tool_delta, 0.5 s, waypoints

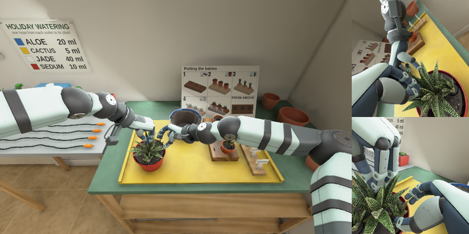R -55 441 372, -66 74 -15, -31 -8 95, 37, tips 12 15 105, 20 64 105, 5 64 105, -8 34 55. L -103 397 342, -3 100 5, -92 -1 -39, 0, tips 13 -37 104, 20 -44 105, 5 -41 105, -8 -35 51. Base. Camera 550, 0 64 76, 100 0 0

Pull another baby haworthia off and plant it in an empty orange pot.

R503495518500500500500t500500500i500500500m500500500r500500500 L501500512t500494497i499504498m500505498r500500500 B500500500
